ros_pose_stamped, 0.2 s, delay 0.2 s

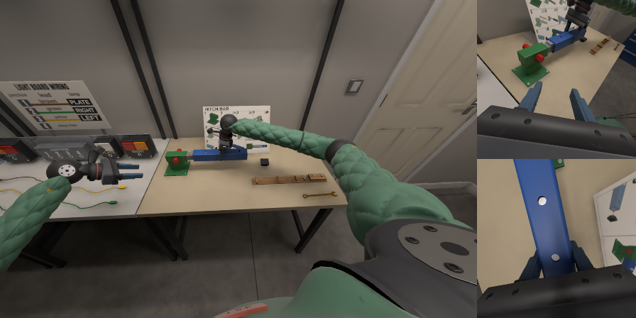R 817 -205 94, 9 26 -96, 94 -33 0, 51. L 751 181 181, 23 -82 -53, -96 -26 0, 55. Camera 144 -33 677, 69 -29 -66, -39 -92 0
right_pose: {position: {x: 0.8170, y: -0.2055, z: 0.0938}, orientation: {x: -0.809, y: -0.572, z: -0.113, w: 0.078}}
right_gripper: {position: 0.0507}
left_pose: {position: {x: 0.7511, y: 0.1814, z: 0.1807}, orientation: {x: 0.694, y: -0.530, z: 0.388, w: 0.295}}
left_gripper: {position: 0.0548}

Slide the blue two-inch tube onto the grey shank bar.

right_pose: {position: {x: 0.8266, y: -0.1777, z: 0.1010}, orientation: {x: -0.808, y: -0.573, z: -0.116, w: 0.080}}
right_gripper: {position: 0.0407}
left_pose: {position: {x: 0.7510, y: 0.1818, z: 0.1810}, orientation: {x: 0.694, y: -0.530, z: 0.388, w: 0.294}}
